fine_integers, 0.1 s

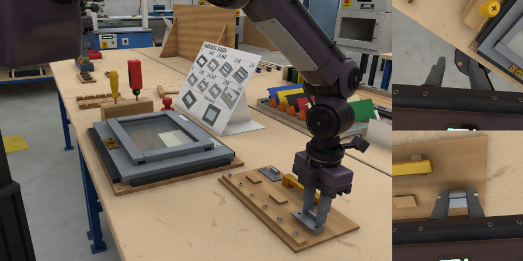R 258 -631 33, 0 1 -100, -50 -87 -1, 27. L 384 245 268, 0 1 -100, -1 -100 -1, 40. Base. Camera -361 -764 452, 76 53 -37, 57 -82 0
25761,-63116,3286,-30295,8077,-3,2725,38415,24509,26780,-31360,160,37,3983,0,0,0

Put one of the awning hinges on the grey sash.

25762,-63183,4718,-30295,8083,-8,1495,38408,24516,26784,-31374,160,32,3983,-2,2,3
